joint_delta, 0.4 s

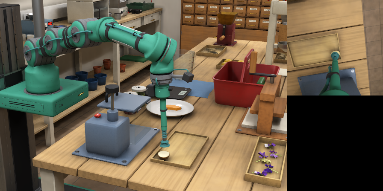R joints 26 68 -6 34 -29 95 -54, 773 -342 52, 8 -4 -100, 0 -100 4, 40. Torso joints 530. Camera 1154 -1427 612, -37 87 -32, 92 39 0

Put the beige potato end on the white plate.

R500524506488500496502460
